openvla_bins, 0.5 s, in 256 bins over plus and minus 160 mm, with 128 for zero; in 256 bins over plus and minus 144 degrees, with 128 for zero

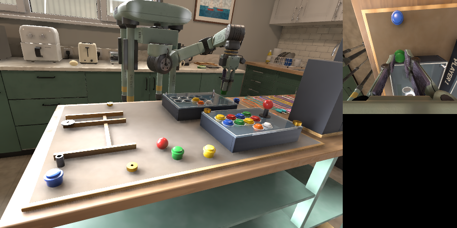R 267 -139 924, -7 92 37, 31 38 -87, 23. Base. Camera 305, 8 -92 -38

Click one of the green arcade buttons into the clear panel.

55 106 74 128 128 128 28 128 128 128
